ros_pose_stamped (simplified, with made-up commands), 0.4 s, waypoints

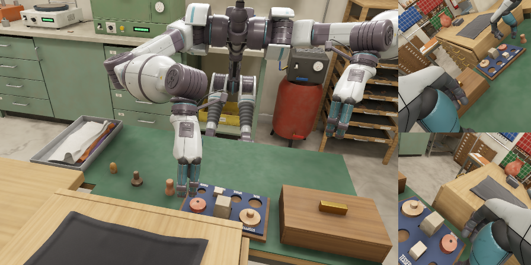R 961 -71 89, 1 -1 -100, 99 12 1, 49, tips 21 23 153, 30 93 154, 6 93 155. L 771 305 188, 0 1 -100, -94 33 0, 49, tips 21 -23 153, 30 -93 155, 6 -93 155. Camera 1501 23 576, -84 -11 -53, -15 99 3
right_pose: {position: {x: 0.9613, y: -0.0709, z: 0.0888}, orientation: {x: 0.665, y: 0.747, z: 0.002, w: 0.007}}
right_gripper: {position: 0.0495}
right_thumb: {thumb_x: 0.0211, thumb_y: 0.0230, thumb_z: 0.1534}
right_index: {index_x: 0.0299, index_y: 0.0929, index_z: 0.1545}
right_middle: {middle_x: 0.0058, middle_y: 0.0928, middle_z: 0.1547}
left_pose: {position: {x: 0.7714, y: 0.3049, z: 0.1878}, orientation: {x: -0.578, y: 0.816, z: 0.003, w: 0.004}}
left_gripper: {position: 0.0493}
left_thumb: {thumb_x: 0.0209, thumb_y: -0.0233, thumb_z: 0.1532}
left_index: {index_x: 0.0300, index_y: -0.0931, index_z: 0.1547}
left_middle: {middle_x: 0.0058, middle_y: -0.0930, middle_z: 0.1546}

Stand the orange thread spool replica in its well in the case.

right_pose: {position: {x: 0.9197, y: -0.1318, z: 0.0780}, orientation: {x: 0.499, y: 0.867, z: 0.002, w: 0.003}}
right_gripper: {position: 0.0484}
right_thumb: {thumb_x: 0.0211, thumb_y: 0.0247, thumb_z: 0.1534}
right_index: {index_x: 0.0299, index_y: 0.0917, index_z: 0.1545}
right_middle: {middle_x: 0.0058, middle_y: 0.0920, middle_z: 0.1547}
left_pose: {position: {x: 0.7712, y: 0.3052, z: 0.1877}, orientation: {x: -0.578, y: 0.816, z: 0.003, w: 0.004}}
left_gripper: {position: 0.0496}
left_thumb: {thumb_x: 0.0211, thumb_y: -0.0230, thumb_z: 0.1533}
left_middle: {middle_x: 0.0058, middle_y: -0.0931, middle_z: 0.1545}
